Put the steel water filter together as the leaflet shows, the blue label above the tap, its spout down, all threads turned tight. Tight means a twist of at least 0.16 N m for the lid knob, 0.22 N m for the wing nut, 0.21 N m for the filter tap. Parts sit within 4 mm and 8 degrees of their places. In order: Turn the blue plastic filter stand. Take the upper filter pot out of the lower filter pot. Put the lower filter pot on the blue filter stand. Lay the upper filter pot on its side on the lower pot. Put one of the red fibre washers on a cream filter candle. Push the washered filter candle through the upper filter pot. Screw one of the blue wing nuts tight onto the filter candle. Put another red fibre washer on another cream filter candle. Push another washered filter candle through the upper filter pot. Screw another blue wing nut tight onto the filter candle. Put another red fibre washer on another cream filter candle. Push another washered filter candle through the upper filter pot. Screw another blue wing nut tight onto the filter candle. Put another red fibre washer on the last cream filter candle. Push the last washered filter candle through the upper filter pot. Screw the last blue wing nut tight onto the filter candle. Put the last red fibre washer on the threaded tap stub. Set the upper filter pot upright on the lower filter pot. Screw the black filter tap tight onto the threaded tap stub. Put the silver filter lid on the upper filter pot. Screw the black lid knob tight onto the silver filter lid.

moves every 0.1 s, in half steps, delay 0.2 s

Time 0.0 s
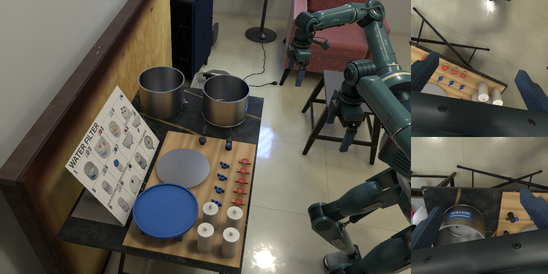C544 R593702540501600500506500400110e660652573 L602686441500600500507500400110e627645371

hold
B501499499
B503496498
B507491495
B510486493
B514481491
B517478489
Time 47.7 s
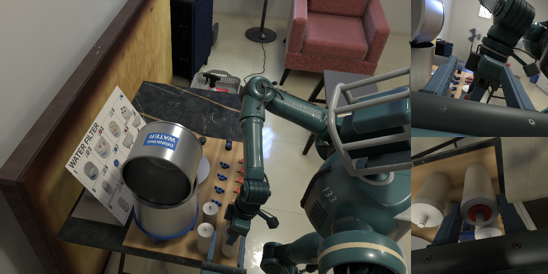C544 R528746396479598502481498402049e545666465 L524717376518479596598500482062e563708270

R500426506455500508500e541500594
R500436504455500510500e541514590
R500444504455500510500e539526585
R500454504455500508500e538536579
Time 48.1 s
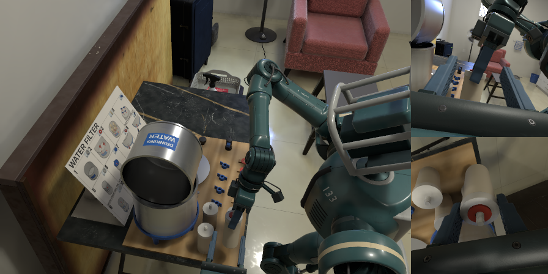C544 R528729397474593474482469407049e553663484 L524717376518479596598500482062e563708270

R500458506455500508500e540542573
R500464506453500508500e543548570
R500466506453500510500
R501468508455500510500
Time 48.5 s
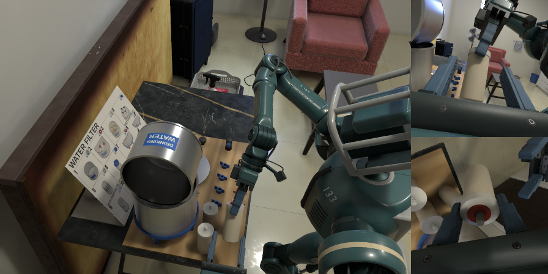C544 R528719398468577445485439423049e561670501 L524717376518479596598500482062e563708270

R501468510455500508500
R501466510455500508500
R501468510457500509500
R502480506473500506500
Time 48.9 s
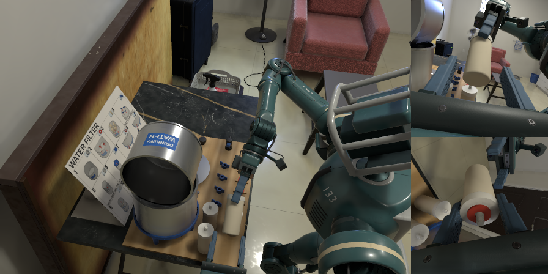C544 R528712399464552423489416448049e570682514 L524717376518479596598500482062e563708270

R500492502490500503500
hold
hold
L505492518500502502500
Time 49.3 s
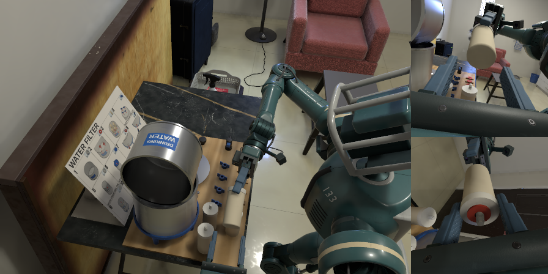C544 R528707401462534414493406466049e575689519 L524717376518479596598500482062e563708270

L509484535
L511480541
R500500500 L511482541
L509484541
